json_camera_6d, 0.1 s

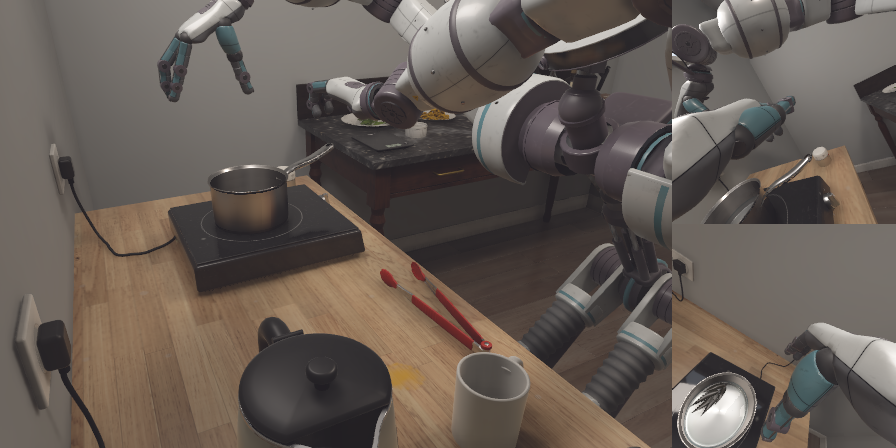R -241 -260 947, 1 90 43, -90 19 -38, 119, tips 21 -14 152, 30 130 154, 6 130 155. L -6 -197 1030, -33 51 79, 55 79 -28, 0, tips 83 -118 99, 33 -100 130, 7 -105 138. Camera 489, -1 -90 -43
{"right": {"position": [-0.241, -0.260, 0.947], "rotation": [0.429, 0.382, -0.819, -0.903, 0.190, -0.384], "gripper": 0.119, "thumb": [0.021, -0.014, 0.152], "index": [0.030, 0.130, 0.154], "middle": [0.006, 0.130, 0.155]}, "left": {"position": [-0.006, -0.197, 1.030], "rotation": [0.767, -0.346, 0.540, 0.551, 0.787, -0.278], "gripper": 0.000, "thumb": [0.083, -0.118, 0.099], "index": [0.033, -0.100, 0.130], "middle": [0.007, -0.105, 0.138]}}

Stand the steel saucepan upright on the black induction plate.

{"done": true}
